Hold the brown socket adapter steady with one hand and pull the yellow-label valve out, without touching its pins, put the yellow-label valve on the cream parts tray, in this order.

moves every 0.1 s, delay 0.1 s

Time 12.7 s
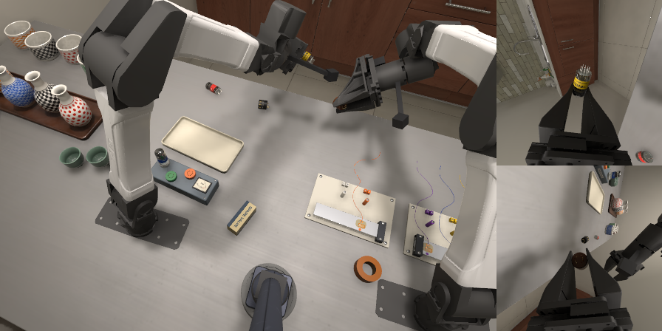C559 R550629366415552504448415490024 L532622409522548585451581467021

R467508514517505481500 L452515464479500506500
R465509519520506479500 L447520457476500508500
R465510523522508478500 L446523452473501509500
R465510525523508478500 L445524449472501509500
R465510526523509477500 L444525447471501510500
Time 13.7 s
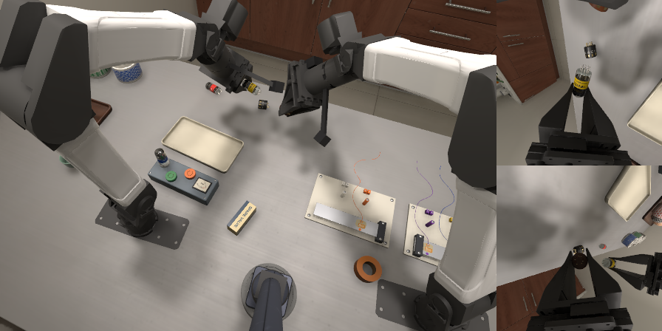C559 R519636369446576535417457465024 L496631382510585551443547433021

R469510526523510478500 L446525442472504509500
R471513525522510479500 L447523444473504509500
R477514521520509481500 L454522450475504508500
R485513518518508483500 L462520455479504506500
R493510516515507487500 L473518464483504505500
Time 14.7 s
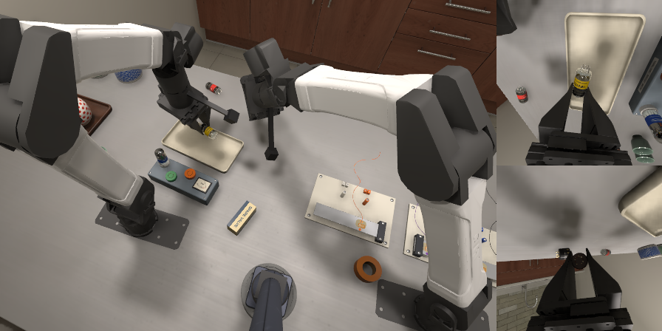C559 R506643376474573563406496466024 L474643359500599514438511423021

R501500504
hold
hold
R501502501501500499500 L499503497498501501500
R502505499500500498500 L497505496
R504510496498500497500 L493508495497501503500
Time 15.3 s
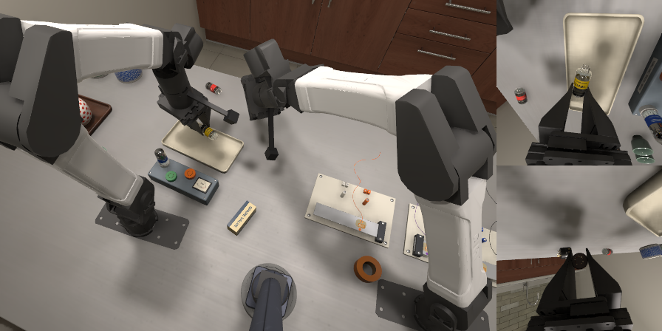C559 R506644376475573564406497467024 L473644359500599514438510423021

R506514492496499496500 L490510494496501504500
R508519489495499495500 L488513493496501506500
R510521486493499494500 L487513493496501506500
R510520485493499494500 L487513494496501506500
R509517486494499495500 L489511496497500506500
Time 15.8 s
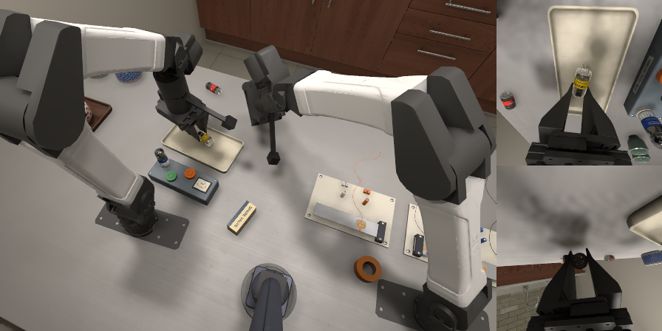C559 R508648373477577560406499466024 L470648356495600508437503422021

R507514488495499496500 L491509497
R507514489495499496500 L494506498499501504500
hold
hold
R505509492496500497500
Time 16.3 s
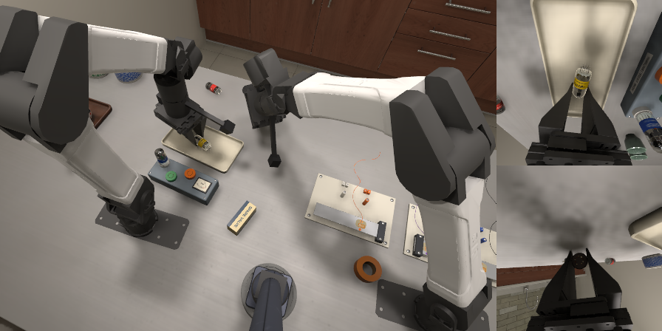C559 R508649373478577560406499466024 L469650355492599506437499422021

R503506494497500498520 L497502501500500501519
R503505495
hold
L497501500500501502500
L497500500
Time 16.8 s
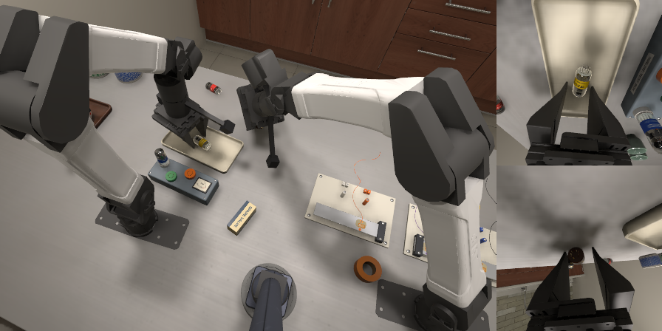C559 R507649373477576560406498466044 L469650356492600506438500422040

R508505494 L498495500503501501500
R510502493498500498500 L497488501506501499500
R513492493501500500500 L494476500511501496500
R516481493504500502500 L490466498514501494500
R519471493508500504500 L482461494516501492500
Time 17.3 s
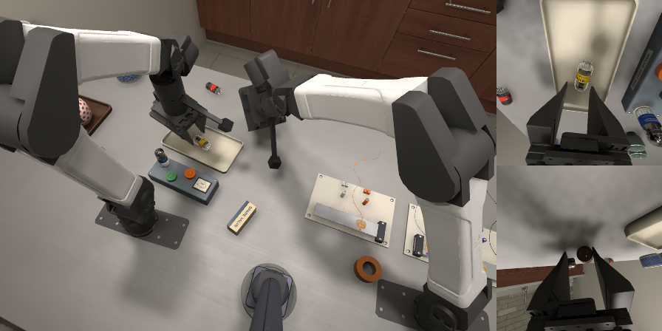C559 R510648371477577560406498467044 L468644357495599516438510422040

R519463496512499507500 L475460490517502491500
R520462496515499509500 L470461486517503491500
R520463496516499510500 L470464484516504491500
R515468497514498509500 L476470484513506493500
R509472500512498508500 L483478486509507494500
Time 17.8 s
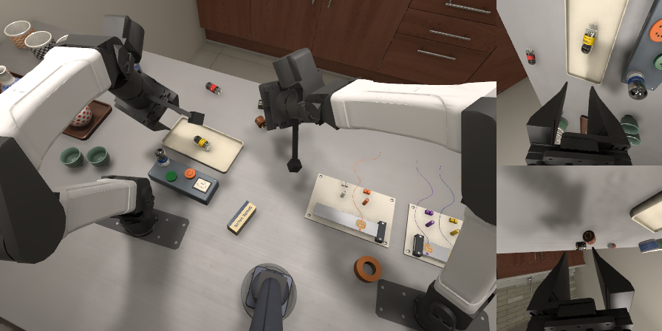C559 R520637366473567569406495467044 L456628355502591542444536425040

R502478503 L493487488
R498486503507498504500
R497491503
hold
hold
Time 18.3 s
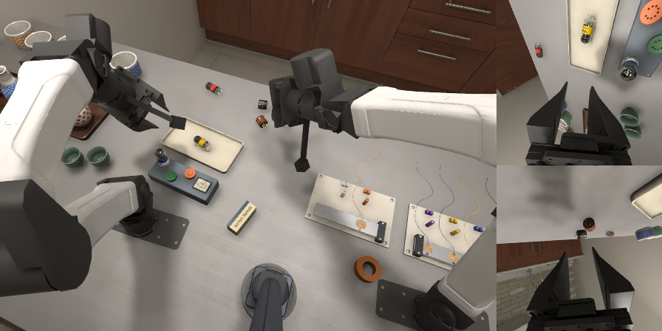C559 R521633366469561573406494466044 L454625353507589546442541430040

hold
L501499498500502499500
hold
hold
L502500498
hold
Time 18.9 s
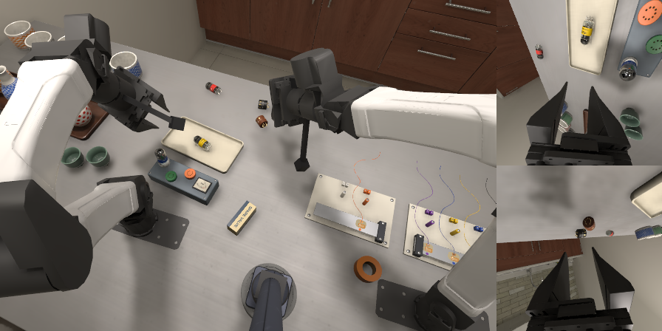C559 R521632367469561573406493466044 L454625353508589546442541430040

hold
hold
hold
hold
hold
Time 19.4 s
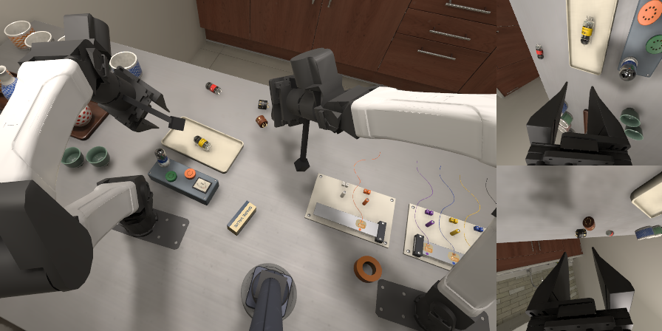C559 R521632367469561573406493466044 L454625353508589546441541430040

hold
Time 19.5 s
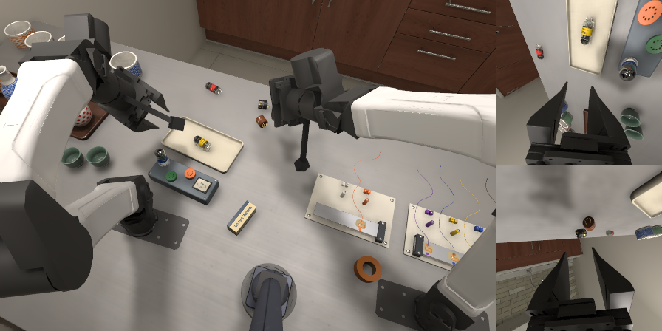C559 R521632367469561573406493466044 L454625353508589546441541430040

hold
hold
hold
hold
hold
hold
hold
hold
hold
hold
hold
hold
hold
hold
hold
hold
hold
R498496501501499501500
hold
hold
hold
hold
hold
hold
hold
hold
hold
hold
R498497501
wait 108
done
